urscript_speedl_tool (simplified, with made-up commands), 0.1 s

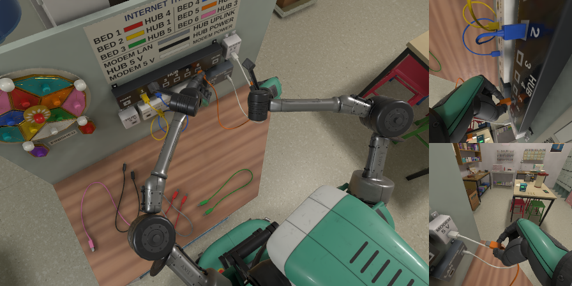R 206 733 518, -24 81 53, 89 -3 45, 3, tips 16 34 124, 17 58 125, 7 45 63, -10 43 56, -22 42 50. L 29 747 551, 36 9 93, 7 -99 8, 1, tips 16 -36 124, 16 -58 126, 7 -46 62, -10 -44 56, -22 -42 51. Base. Camera 1099, 9 92 39, 100 -9 0

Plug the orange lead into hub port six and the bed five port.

right: speedl(in_tool([0.000, 0.000, 0.000, 0.00, 0.00, 0.00]), a=5)
right: rq_move(255)
right: set_thumb([0.000, 0.000, 0.000])
right: set_index([0.000, 0.000, 0.000])
right: set_middle([0.000, 0.000, 0.000])
right: set_ring([0.000, 0.000, 0.000])
right: set_little([0.000, 0.000, 0.000])
left: speedl(in_tool([0.018, 0.002, 0.014, 0.00, 0.00, 0.00]), a=5)
left: rq_move(255)
left: set_thumb([0.000, 0.000, 0.000])
left: set_index([0.000, 0.000, 0.000])
left: set_middle([0.000, 0.000, 0.000])
left: set_ring([0.000, 0.000, 0.000])
left: set_little([0.000, 0.000, 0.000])
set_base([0.000, 0.000, 0.00])
